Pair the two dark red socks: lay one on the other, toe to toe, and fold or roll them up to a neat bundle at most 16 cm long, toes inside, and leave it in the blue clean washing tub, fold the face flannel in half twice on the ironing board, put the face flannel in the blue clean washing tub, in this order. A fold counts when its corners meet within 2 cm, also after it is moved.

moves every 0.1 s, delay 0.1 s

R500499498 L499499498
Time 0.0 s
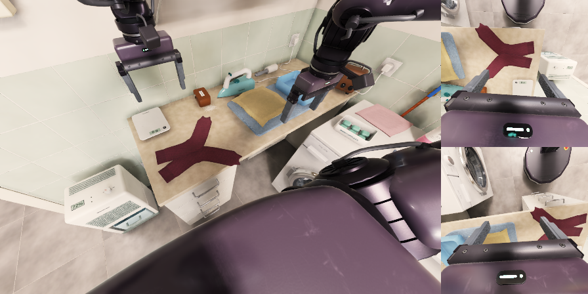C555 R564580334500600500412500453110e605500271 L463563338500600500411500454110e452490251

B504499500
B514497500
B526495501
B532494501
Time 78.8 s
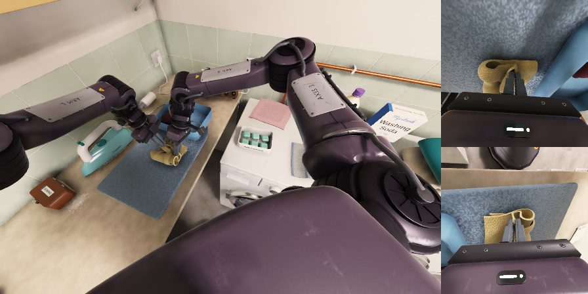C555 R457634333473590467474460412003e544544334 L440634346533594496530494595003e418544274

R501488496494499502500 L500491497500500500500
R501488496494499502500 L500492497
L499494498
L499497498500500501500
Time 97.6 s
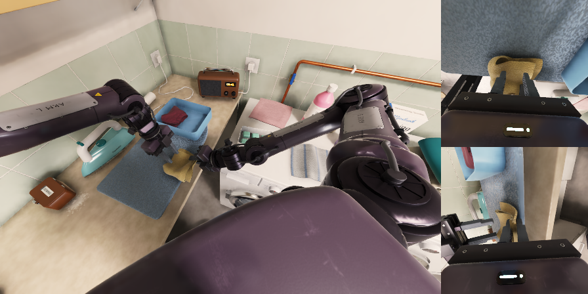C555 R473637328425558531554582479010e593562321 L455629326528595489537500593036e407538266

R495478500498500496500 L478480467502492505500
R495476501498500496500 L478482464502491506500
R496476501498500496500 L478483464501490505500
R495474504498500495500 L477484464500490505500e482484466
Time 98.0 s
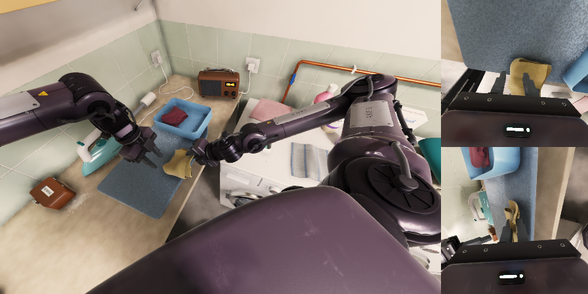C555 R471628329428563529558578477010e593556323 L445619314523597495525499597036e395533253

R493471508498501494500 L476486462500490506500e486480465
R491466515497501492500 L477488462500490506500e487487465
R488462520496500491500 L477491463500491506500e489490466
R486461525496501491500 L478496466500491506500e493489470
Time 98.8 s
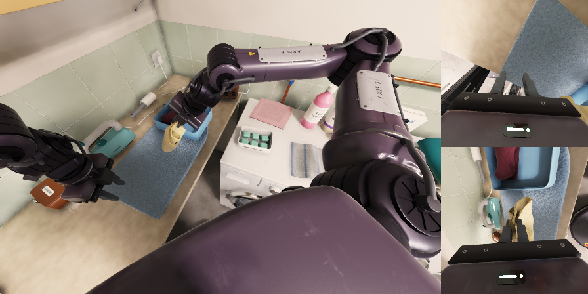C555 R461597349444580523574560470010e572534330 L425612283506600501496500600036e382525221

R487482545497501493500 L490500483499496503500e501493487
R488489549498501494500e461487503 L494500488500497502500e501495491
R489495550498500494500e459491502 L497499492500498501500
R490498551498500495500e455493500 L497499493500498501500
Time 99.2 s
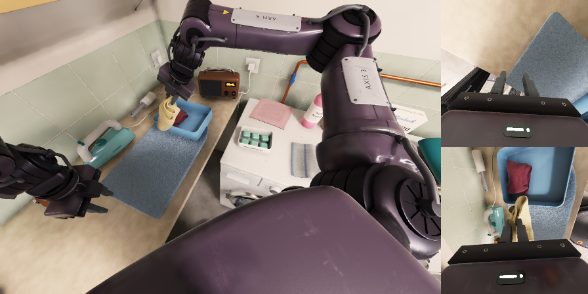C555 R455590369453586519580551468010e556529332 L421612277502600501490500599036e382523215

R490501550499501495500 L497500493
R491503543500501496500 L498499494499499501500
R494507536499501496500 L498499495
R496512531499500496500 L499499496500499501500
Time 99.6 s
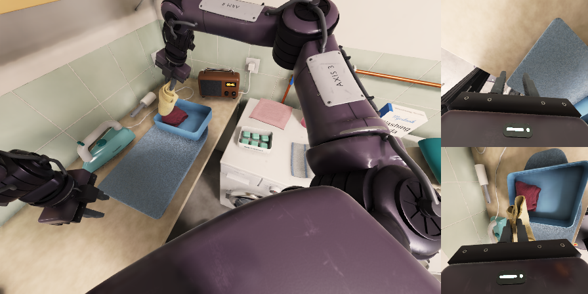C555 R451591390459590516583544466009e535529330 L420612274501600500488500599036e382524213

R498525522499500496500
R501538512499501496500 L501499498
R508543504499501496500
R516542497499500496500
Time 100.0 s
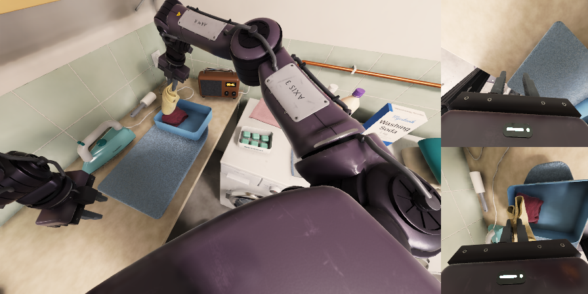C555 R449604399465593514586538465009e521538327 L419612273501600500487500599036e383524212

R522539493499500495500 L502499499
R524535490499500495500
R524531489498500496500
R525528490498500496500e513508505
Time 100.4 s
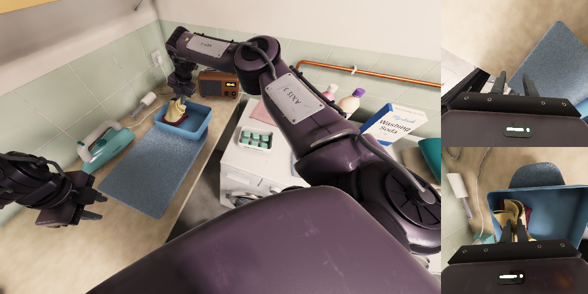C555 R456619397470595513588533465009e527542330 L419612273500600500487500599036e382524212

R525524491498501495500e510505504
R525521490498501495500
R524517490498500494500
R523512491497500494500
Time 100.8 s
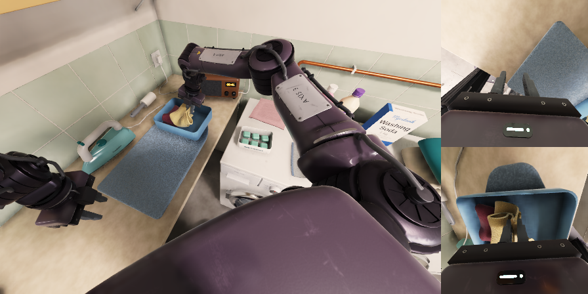C555 R466631393476596511589526463009e535544333 L419612273501600500487500599036e382524212

R521508492497500494500
R518506493498500495500
R511503496499500496500
R506502497499500498500
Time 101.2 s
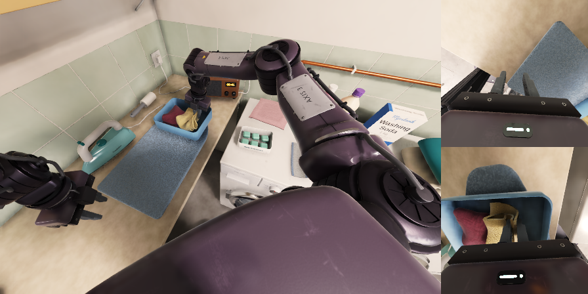C555 R474635391483598508591519463009e538544334 L419612273500600500487500599036e382524212

R502501498
hold
hold
hold
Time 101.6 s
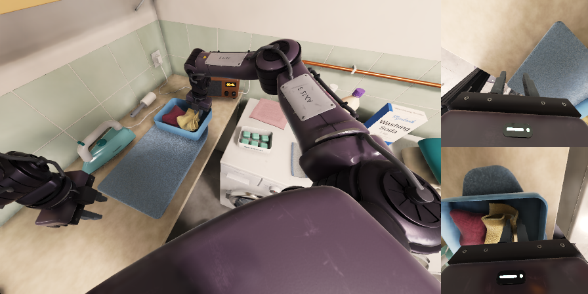C555 R475635390484598507591518463009e538544334 L419612273500600500487500599036e382524212

L502500500
L503500501
hold
hold
L501499500
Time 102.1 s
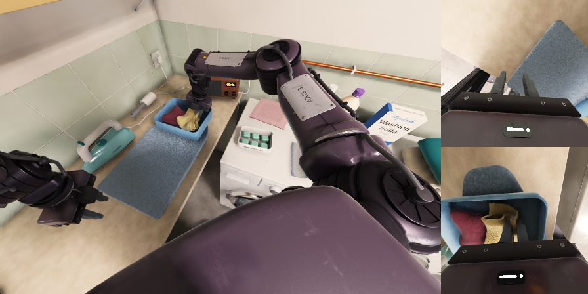C555 R475635390484598507591518463009e538544334 L420612274500600500487500599036e382524213

hold
R501500499500500499521
R499498499
R498497499
R498497499
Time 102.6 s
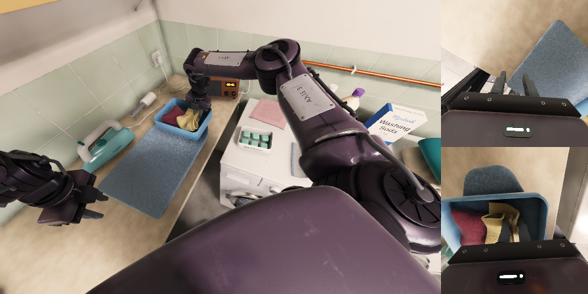C555 R475634390484599507591517463029e537544333 L420612274500600500487500599036e382524213

R499496498
R499495498
R500494499
R500492499
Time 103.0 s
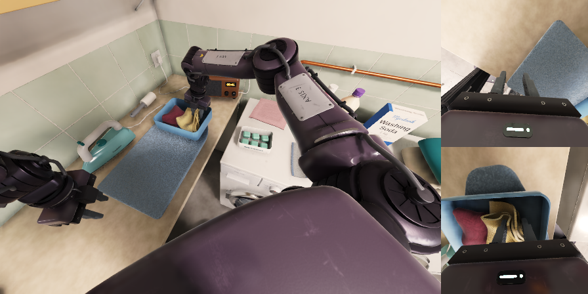C555 R474633390485599507591517463030e536544333 L420612274500600500487500599036e382524213

R501486499
R501475499
R501466498
R502460497499500498500
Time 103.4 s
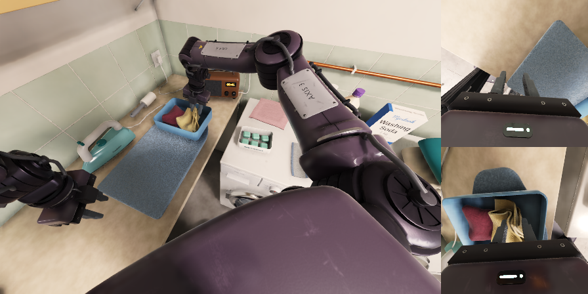C555 R474625390485599507591517463030e537540333 L420612274500600500487500599036e382524213

R503461498498500496500
R502470498498500494500
R501481497498500495500
R501490498499500497500
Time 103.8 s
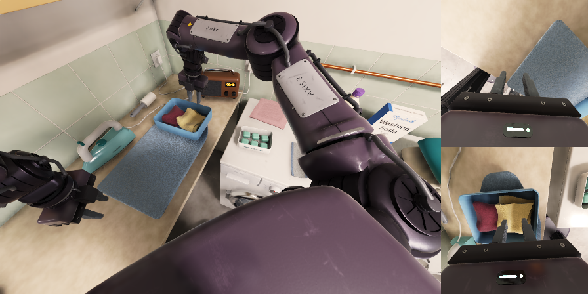C555 R474610390491599505592510463030e530533330 L420612274500600500487500599036e382524213

hold
hold
hold
hold
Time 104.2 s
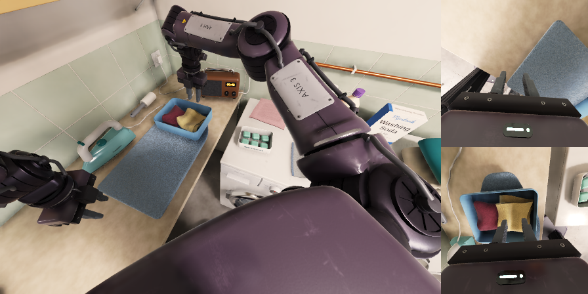C555 R474608390493600504592508463030e526533328 L420612274500600500487500599036e382524213

hold
R502501496
hold
R502500497
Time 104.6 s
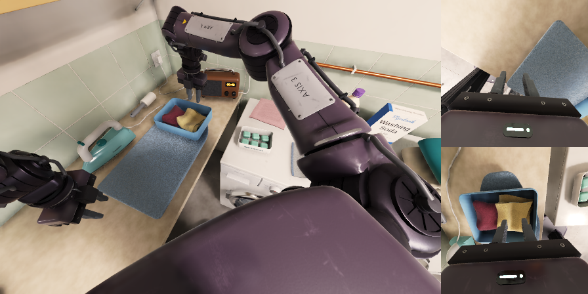C555 R474609390493600504592508463030e527533329 L420612274501600500487500599036e382524213

hold
hold
R494496490
R484492481
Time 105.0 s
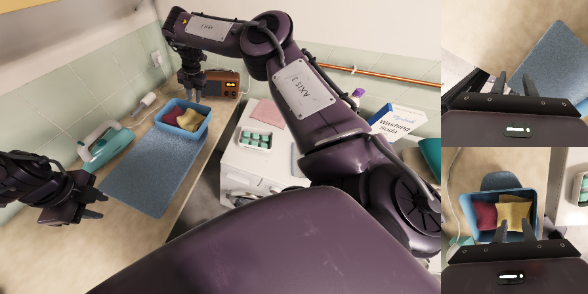C555 R474609389493600504592508463030e527532329 L420612274500600500487500599036e382524213

R477488475e488492493
R474487472e485487490
R477489474e485490491
R483492481
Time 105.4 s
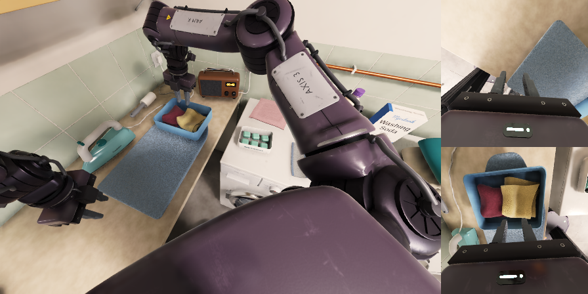C555 R463604379493600504592508463030e525528326 L420612274500600500487500599036e382524213

R492496490
hold
hold
hold
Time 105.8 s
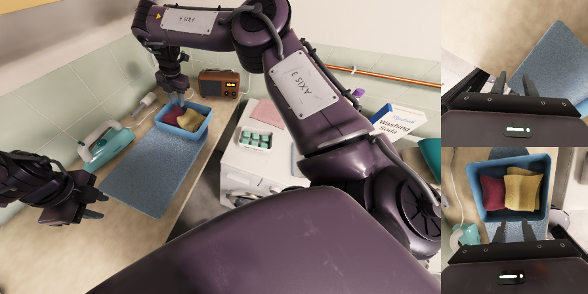C555 R459603376493600504592508463030e523526325 L420612274501600500487500599036e382524213

hold
hold
R502499499
hold
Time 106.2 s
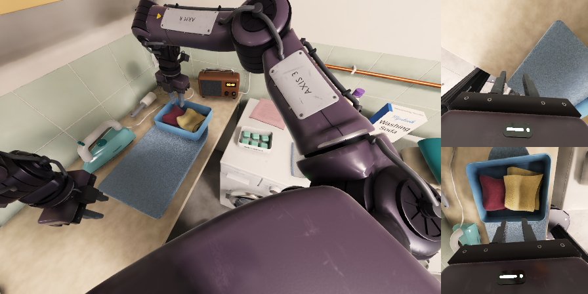C555 R459603376493600504592508463030e523526325 L420612274501600500487500599036e382524213

hold
R510505495499500499500
R519511489498500498500
R527518485498500496500
R533523482498500495500e521498506
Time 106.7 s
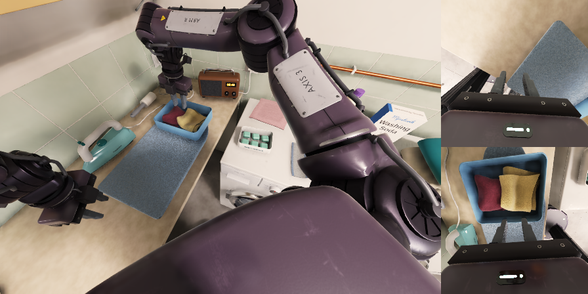C555 R463605374494600503593506463030e527526327 L420612274501600500487500599036e383524213

R535526480497500495500e521500506
R534526481497500495500e519506507
R524528486498501496500e510510506
R514530492
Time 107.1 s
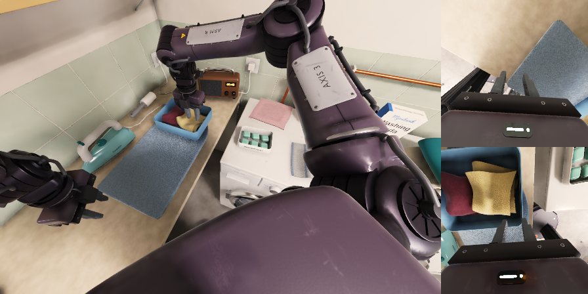C555 R477616366502600499593498463030e538526330 L420612274501600500487500599036e382524213

R506530496499500499500
R502528498
R501522499
R501516499
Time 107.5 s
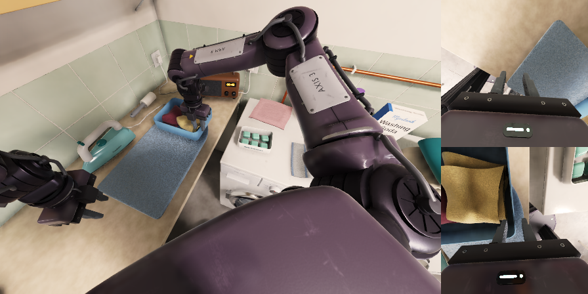C555 R480630364504600497592495462030e539533332 L419612274500600500487500599036e382524213

R501512499
R501511499
R501510499
R501509499
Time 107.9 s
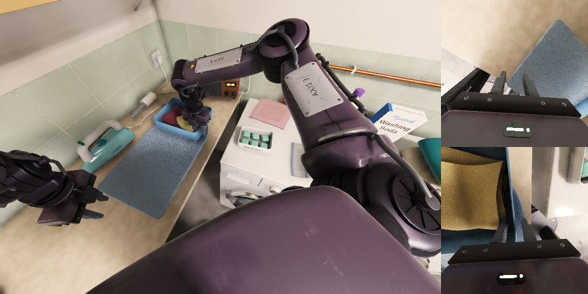C555 R480636364504600497592495462030e538536333 L420612274500600500487500599036e382524213

hold
hold
R502501499
hold
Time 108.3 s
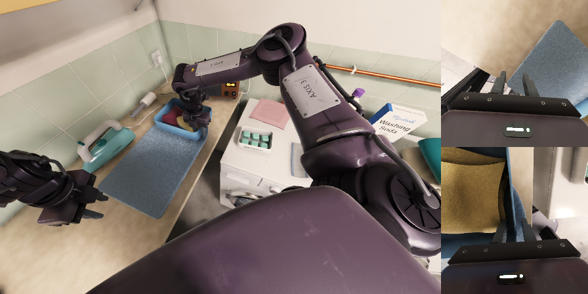C555 R480638364504600498592495462030e537538333 L420612274500600500487500599036e382524213

hold
R501500498
R501500496
R500500495
R500500495
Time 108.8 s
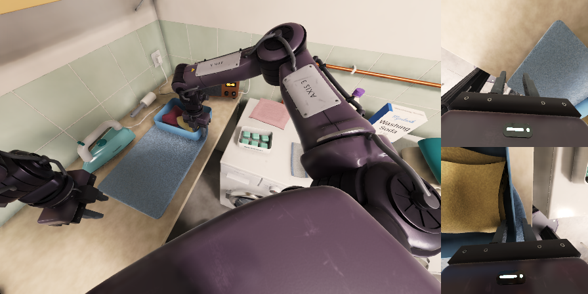C555 R480638363504600498592495462030e538538333 L419612274500600500487500599036e382524213

R500500495
R500500496
hold
R501500497
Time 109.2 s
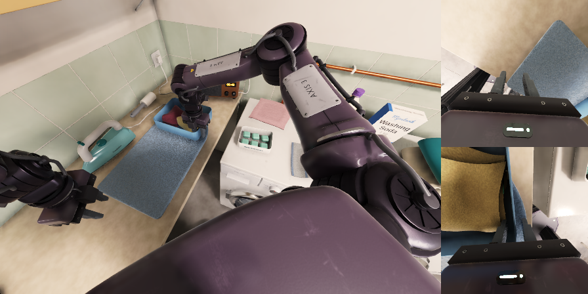C555 R479638362504600498592495462030e537538333 L420612274500600500487500599036e382524213

hold
hold
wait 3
R502495499
R502489499
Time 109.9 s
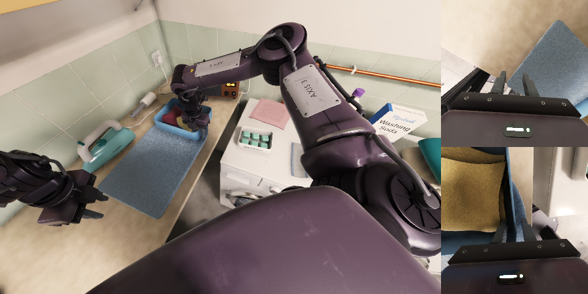C555 R479638362504600498592495462030e538537333 L420612274500600500487500599036e382524213

R501486500
R502485501
R503486503
R502488504
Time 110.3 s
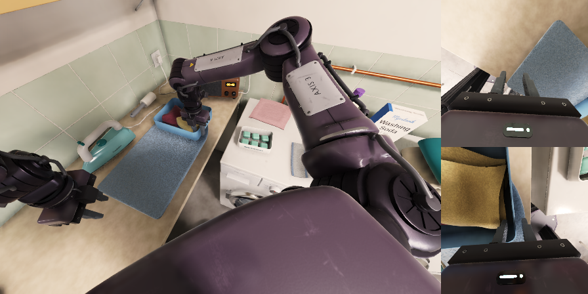C555 R479633362504600497592495462030e539535332 L420612274500600500487500599036e382524213

R502492502
hold
hold
hold
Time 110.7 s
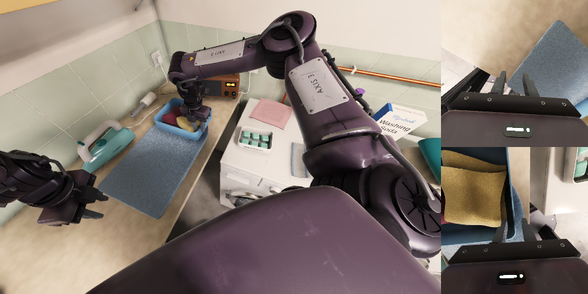C555 R480630363504600497592495462030e539533332 L420612274500600500487500599036e382524213

hold
hold
R501500500
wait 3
R501488499
R500478500500502500500
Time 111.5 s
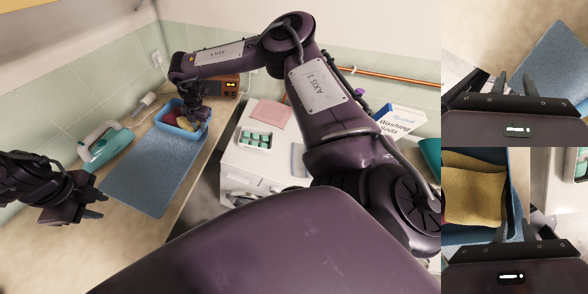C555 R480630364504600497592495462030e539533332 L420612274500600500487500599036e382524213

R497476508498514501500
R493481517496527502500
R491489524495534502500e476507496
R489496526495538503500e473512496
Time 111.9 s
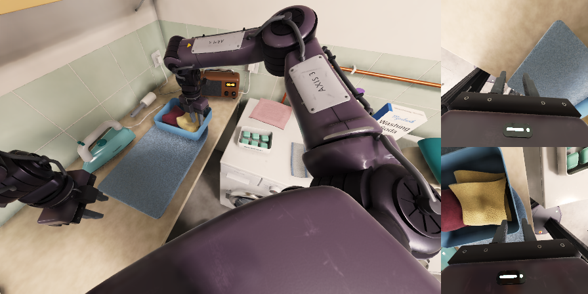C555 R478621368502600494582495443030e537532332 L419612274500600500487500599036e382524213

R488498527496539505500
R489501527496539506500
R490501528497539506500e477519494
R489501528499539506500
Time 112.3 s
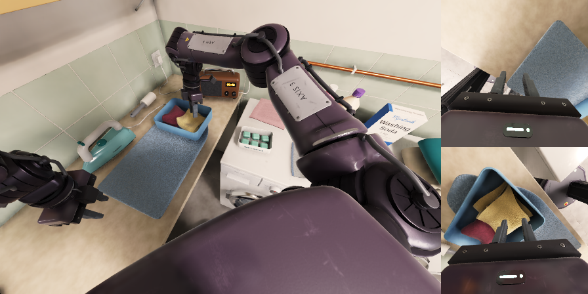C555 R472620380489599488536493407030e527539330 L420612274500600500487500599036e382524213

R489500528500538506500
R491502527500536506500
R493501520501527505500e487515495
R496500513501518503500e495506499
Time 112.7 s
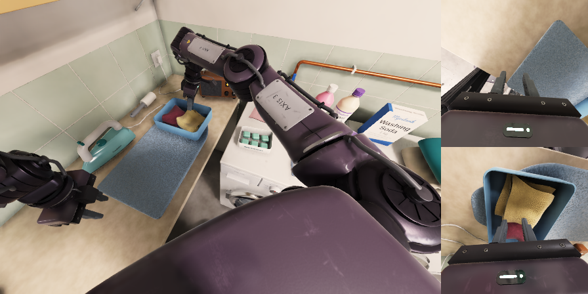C555 R466621395475597498475492404030e519547327 L420612274500600500487500599036e382524213

R500499505501510502500e499503501
Re500502500
hold
hold
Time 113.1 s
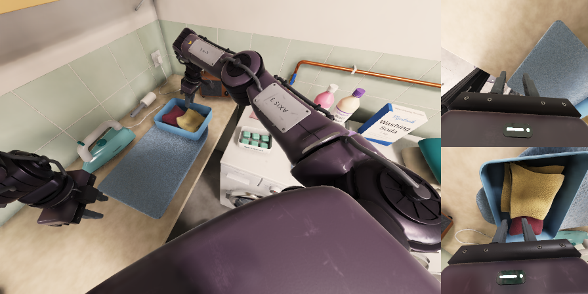C555 R465621398473596502463492408030e519548328 L420612274500600500487500599036e382524213

hold
R502499497
R501505498
R500515499
R500521498
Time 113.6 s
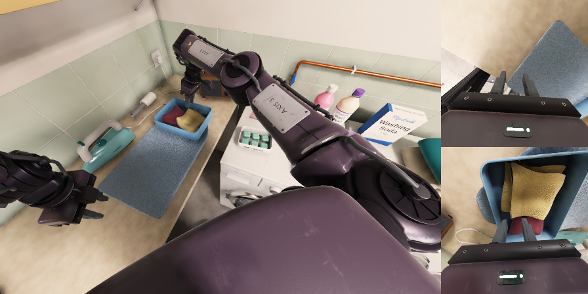C555 R465623398473596502463492407030e517550327 L420612274500600500487500599036e382524213

R500521498
R501518498500500501500
R502514497
R503509497e502506500
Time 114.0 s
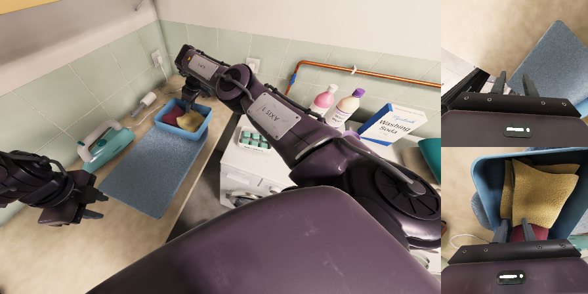C555 R464632399473596502463491407030e516555326 L420612274501600500487500599036e382524213

R503503497500500500500e501502501
hold
hold
hold
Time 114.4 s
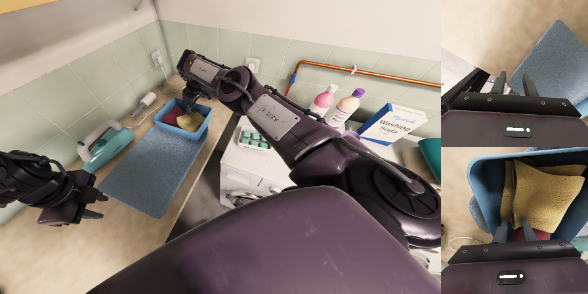C555 R464634399473596502464491407030e517555327 L420612274500600500487500599036e382524213

hold
hold
R504499495
R504498495
hold
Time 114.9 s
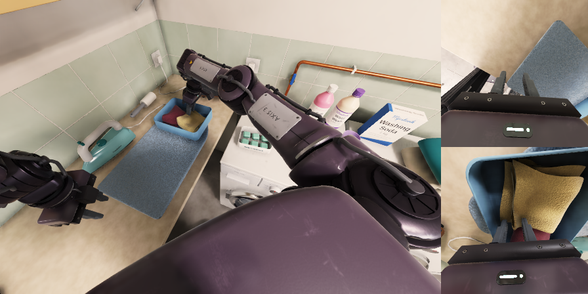C555 R464634398473596502463491407030e518555327 L420612274500600500487500599036e382524213

hold
hold
R501499494500500500470
R500499491
R500498490
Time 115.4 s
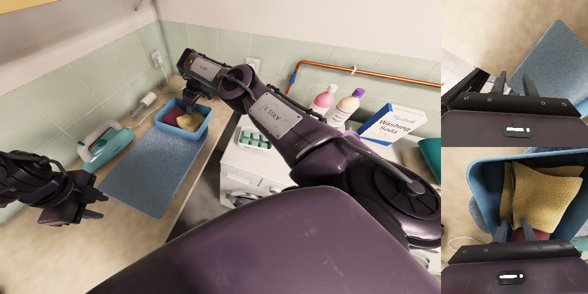C555 R464634398473596502464491407030e518554327 L420612274500600500487500599036e382524213

R501498490
hold
hold
hold
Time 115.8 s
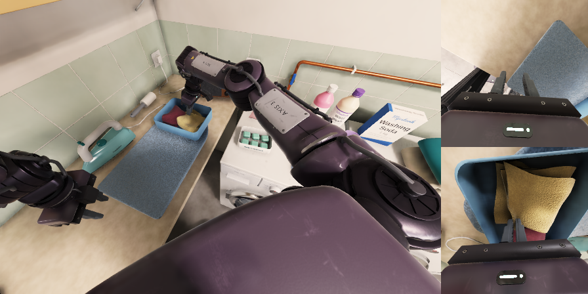C555 R463633395473596502463491407004e521553329 L420612274500600500487500599036e382524213

hold
R502500497
R502500497
hold
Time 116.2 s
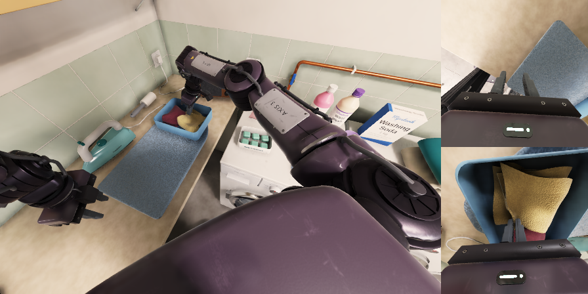C555 R463633395473596502463491407004e521553329 L420612274501600500487500599036e382524213

R503499497
R503497498499502501500
R504496500499504501500
R506497502499505500500
R506497502498506500500
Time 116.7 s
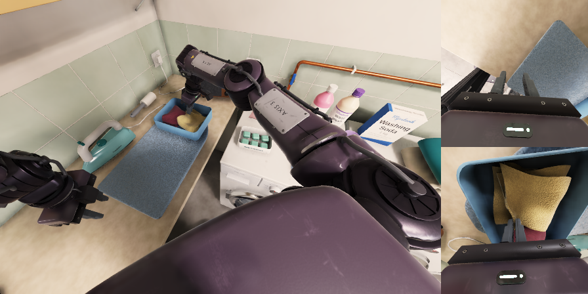C555 R464632396473596502460490409004e520553328 L420612274500600500487500599036e382524213

hold
R502499497
hold
hold
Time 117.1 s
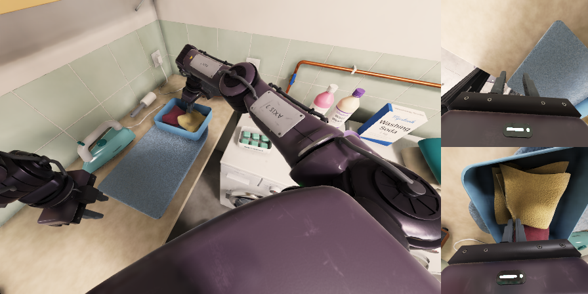C555 R464632397473596501456489411004e518553327 L420612274501600500487500599036e382524213

hold
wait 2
R504500496
hold
hold
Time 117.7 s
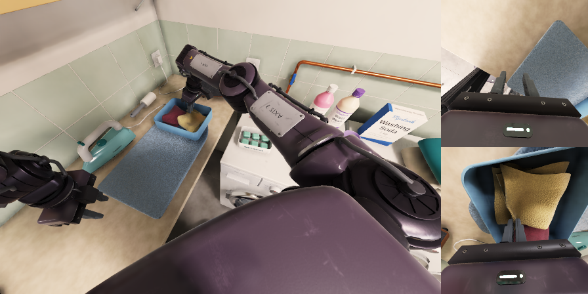C555 R464632397473596502456489411004e518553327 L420612274501600500487500599036e382524213

hold
R503498499501503500500
R504498500501506500500
R505498500500507500500
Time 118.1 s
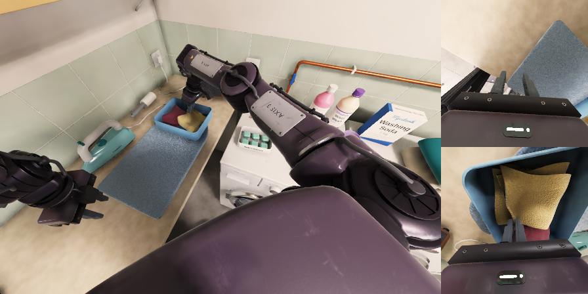C555 R465632398473596503454490412004e519553328 L420612274501600500487500599036e382524213

R505498500500506499500
R504498499
R503499497
hold
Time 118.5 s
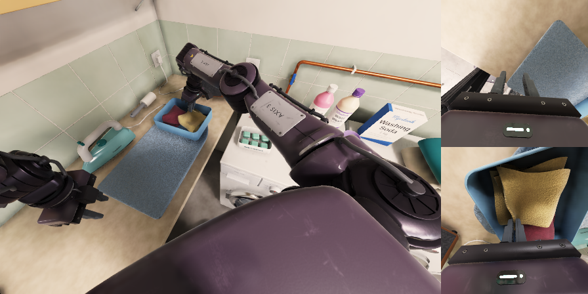C555 R465631399474597505448490415004e518553327 L420612274500600500487500599036e382524213

hold
R504500499501502500500
R505501501502504500500
Re504501502
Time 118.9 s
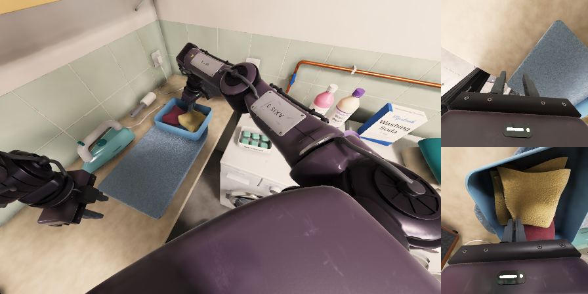C555 R466632399475597506447491415004e518554327 L420612274500600500487500599036e382524213

hold
hold
hold
R502499498500500500514
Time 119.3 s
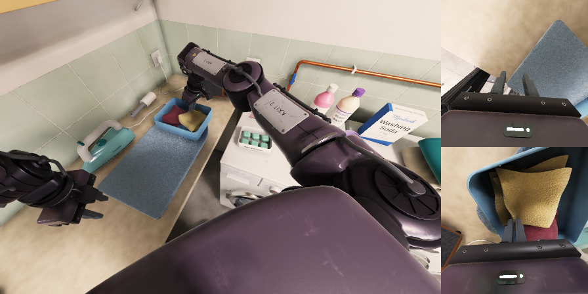C555 R466632400475596507445492417004e520553328 L420612274500600500487500599036e382524213

R503497499
R503496498
R503496498
R503497498500500500500
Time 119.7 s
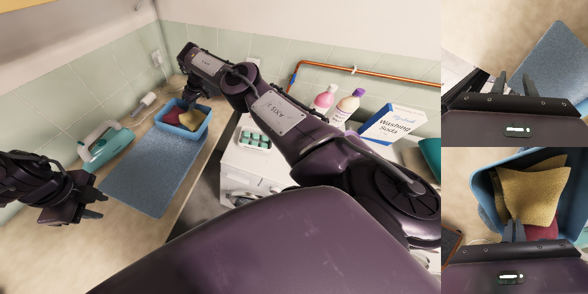C555 R466631401475596507446492416004e519553327 L420612274501600500487500599036e382524213

R503495498
R503488498501498500500
R501480496501496500500
R495473491502493498500
